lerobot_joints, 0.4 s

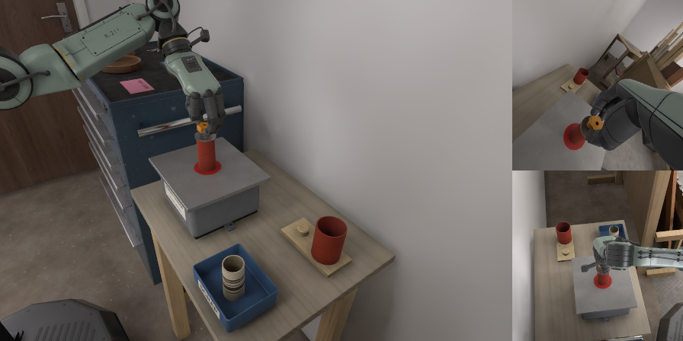R joints -28 20 91 -39 -106 77, 604 136 253, 0 0 -100, 47 -88 0, 30, tips 20 28 149, 32 77 150, 8 78 151, -13 52 68. Torso joints 791. Camera 587 -554 593, 17 81 -57, 98 -18 3
{"j1.pos": -27.7, "j2.pos": 20.0, "j3.pos": 90.9, "j4.pos": -39.0, "j5.pos": -106.4, "j6.pos": 76.7, "grip.pos": 26, "thumb_x.pos": 19.9, "thumb_y.pos": 28.5, "thumb_z.pos": 149.0, "index_x.pos": 31.7, "index_y.pos": 77.5, "index_z.pos": 150.1, "middle_x.pos": 8.3, "middle_y.pos": 78.5, "middle_z.pos": 150.7, "ring_x.pos": -13.0, "ring_y.pos": 51.6, "ring_z.pos": 68.1, "t1.pos": 790.9}

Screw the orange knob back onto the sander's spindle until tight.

{"j1.pos": -24.1, "j2.pos": 20.5, "j3.pos": 90.3, "j4.pos": -37.0, "j5.pos": -100.2, "j6.pos": 68.6, "grip.pos": 41, "thumb_x.pos": 20.0, "thumb_y.pos": 19.6, "thumb_z.pos": 148.4, "index_x.pos": 30.8, "index_y.pos": 89.7, "index_z.pos": 150.1, "middle_x.pos": 8.3, "middle_y.pos": 89.3, "middle_z.pos": 149.6, "ring_x.pos": -13.0, "ring_y.pos": 50.6, "ring_z.pos": 74.1, "t1.pos": 791.0}
